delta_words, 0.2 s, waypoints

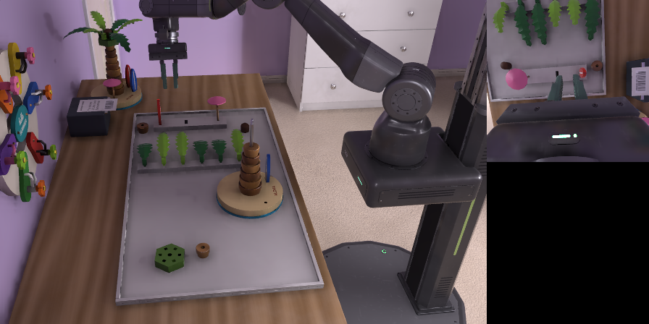R -206 692 1396, 6 92 -39, -99 1 -13, 20. Base. Camera 838, 1 57 82, 100 -2 0

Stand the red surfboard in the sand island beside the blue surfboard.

R left 35 down 23 near 1 tipaway 1 tipleft 1 B500500500
